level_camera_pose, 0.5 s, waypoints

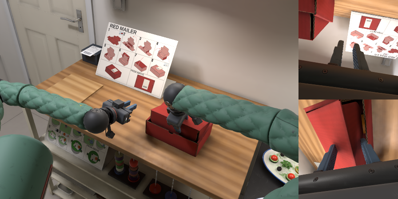R 157 703 768, 22 91 36, -48 42 -77, 53. L -49 685 851, 54 28 80, -82 -6 57, 22. Base. Camera 817, 2 61 79, 100 -4 0
R539676442522591536452542423053 L488671463554528580418494557022 B500500500

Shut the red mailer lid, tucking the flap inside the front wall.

R537680440505600509446510416069 L468673492553529580431460560022 B500500499
